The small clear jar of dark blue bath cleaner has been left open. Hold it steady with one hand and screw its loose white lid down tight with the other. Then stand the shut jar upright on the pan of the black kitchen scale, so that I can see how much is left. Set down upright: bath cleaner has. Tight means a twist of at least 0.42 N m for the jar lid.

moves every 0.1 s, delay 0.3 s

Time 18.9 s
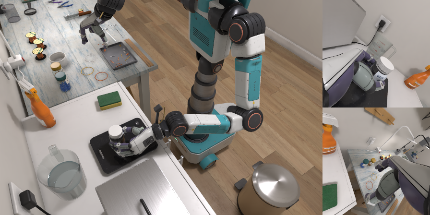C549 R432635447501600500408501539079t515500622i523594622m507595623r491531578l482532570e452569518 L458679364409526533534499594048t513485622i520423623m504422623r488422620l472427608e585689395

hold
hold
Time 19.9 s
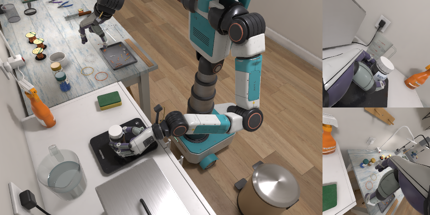C549 R432635447501600500408501539079t515500622i523594622m507595623r491531578l482532570e452569518 L458679364409526533534499594048t514485622i520423623m504422623r488422620l472427608e585689395

L500501501t499500500m500499500l500499500
Lt500500499i500499500m500499500r500499500l500498500
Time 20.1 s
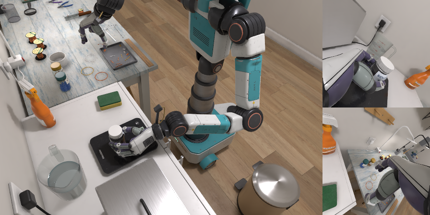C549 R432635447501600500408501539079t515500622i523594622m507595623r491531578l482532570e452569518 L458679364409526533534499594048t515486622i521422623m504422623r488422620l472427608e585689395

Lm500499500r500499500l500498500
Lt500502500i500498500m500498500r500497500l500497500
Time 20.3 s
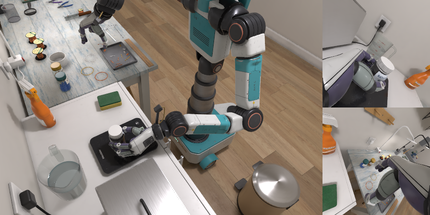C549 R432635447501600500408501539079t515500622i523594622m507595623r491531578l482532570e452569518 L458679364409526533534498594051t514487623i521421623m504421623r488421620l472427608e585689395

Lt500506500i499494500m500494500r500494500l500494499
Lt500507500i500491500m500492500r500492500l500489498
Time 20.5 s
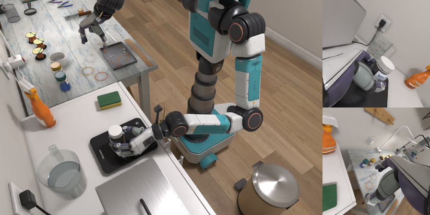C549 R432635447501600500408501539079t515500622i523594622m507595623r491531578l482532570e452569518 L458679364409526533534498594052t515488622i521420623m504420623r488420620l472426608e585689395

Lt500506499i500490499m500491499r500491500l501489497
Li501495499m500495499r500495500l501492498
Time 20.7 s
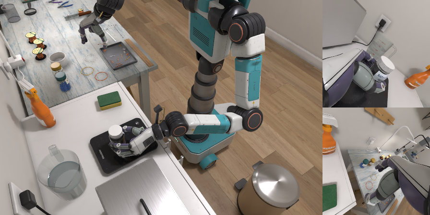C549 R432635447501600500408501539079t515500622i523594622m507595623r491531578l482532570e452569518 L458679364409526533534498594055t515489622i521419623m504419623r488418620l472424607e585689395

Lt501500500i500499500m500499500r500499499l500495498
L501499500t500501500i500499500m500498500r500498499l499495498
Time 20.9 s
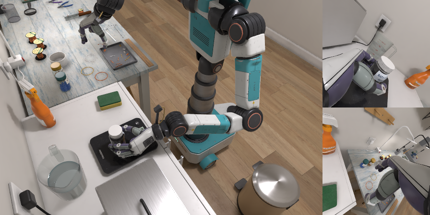C549 R432635447501600500408501539079t515500622i523594622m507595623r491531578l482532570e452569518 L458679364409526533534498594066t515494622i521413623m504413623r488413620l472417606e585689395

L504499499t500504500i500496499m500495500r500495500l499494498
L508498497t500508500i500493498m500492500r500491500l500493497
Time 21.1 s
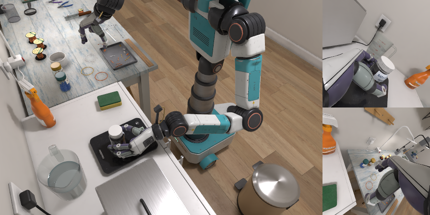C549 R432635447501600500408501539079t515500622i523594622m507595623r491531578l482532570e452569518 L458679364409526533534498594071t515496621i521409622m504410623r488409620l473412605e585689395

L516496495t500508500i500493498m500492500r500495500l500494497
L524494493r500495500
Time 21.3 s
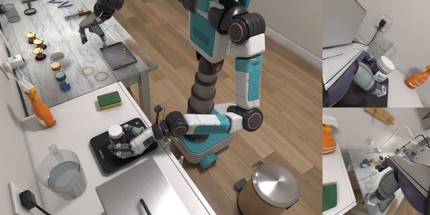C549 R432635447501600500408501539079t515500622i523594622m507595623r491531578l482532570e452569518 L458679364409526533534498594072t515496622i521409622m504409623r488409619l472409603e585689395

L530489494e532485490
L534481497
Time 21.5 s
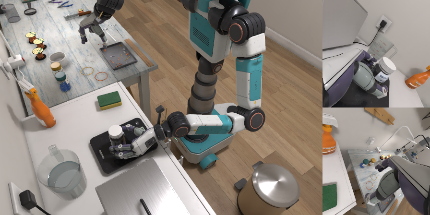C549 R432635447501600500408501539079t515500622i523594622m507595623r491531578l482532570e452569518 L460679363409526533534498594082t515501622i521404621m504404623r488403619l472404602e587689395

L535473503
L534467510
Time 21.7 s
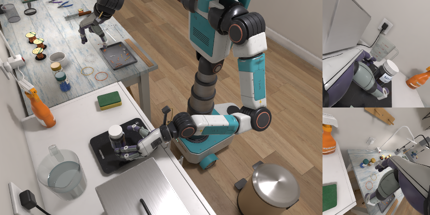C549 R432635447501600500408501539079t515500622i523594622m507595623r491531578l482532570e452569518 L466677362409526533534498594089t515504622i521401621m504400623r488400619l472402600e592687394

L531466513
L526468513
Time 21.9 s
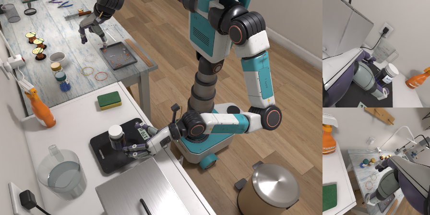C549 R432635447501600500408501539079t515500622i523594622m507595623r491531578l482532570e452569518 L474673361409526533534498594089t515505622i521401621m504400623r488399619l472402600e600683391

L519475509
L512484506
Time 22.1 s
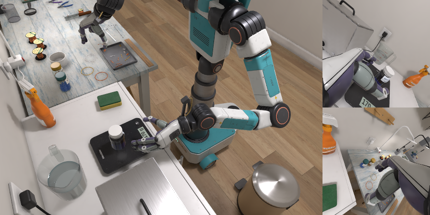C549 R432635447501600500408501539079t515500622i523594622m507595623r491531578l482532570e452569518 L481665364409526533534498594089t515505622i521401621m504400623r488399619l472402600e607680391

L506492503
L502497501
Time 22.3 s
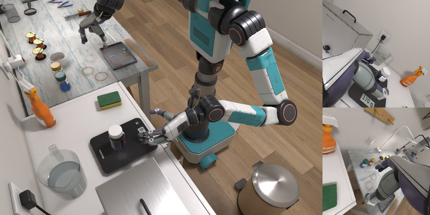C549 R432635447501600500408501539079t515500622i523594622m507595623r491531578l482532570e452569518 L487658366409526533534498594089t515505622i521401621m504400623r488399619l472402600e612677391

hold
hold
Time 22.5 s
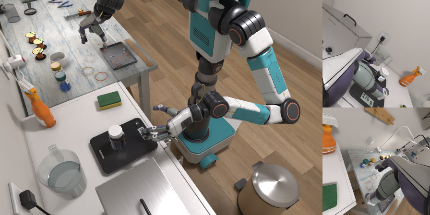C549 R432635447501600500408501539079t515500622i523594622m507595623r491531578l482532570e452569518 L489656367409526533534498594089t515505622i521401621m504400623r488399619l472402600e615675391

hold
hold
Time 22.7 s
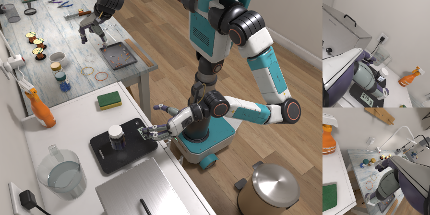C549 R432635447501600500408501539079t515500622i523594622m507595623r491531578l482532570e452569518 L489655367409526533534498594089t515505622i521401621m504400623r488399619l472402600e615675391

hold
hold
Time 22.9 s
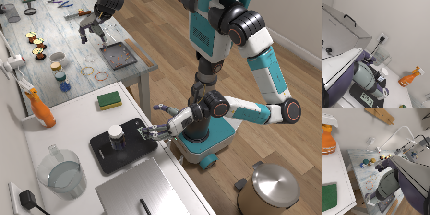C549 R432635447501600500408501539079t515500622i523594622m507595623r491531578l482532570e452569518 L489655367409526533534498594089t515505622i521401621m504400623r488399619l472402600e615675391

hold
hold
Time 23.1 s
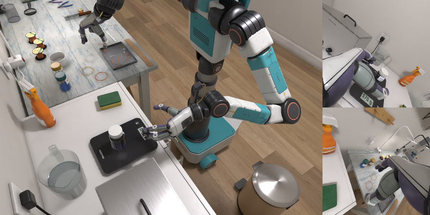C549 R432635447501600500408501539079t515500622i523594622m507595623r491531578l482532570e452569518 L489655367409526533534498594089t515505622i521401621m504400623r488399619l472402600e615675391

hold
hold
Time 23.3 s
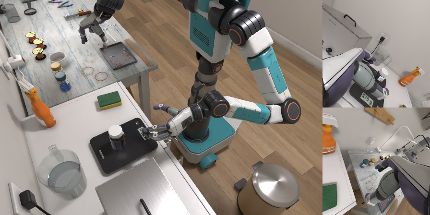C549 R432635447501600500408501539079t515500622i523594622m507595623r491531578l482532570e452569518 L489655367409526533534498594089t515505622i521401621m504400623r488399619l472402600e615675391

done
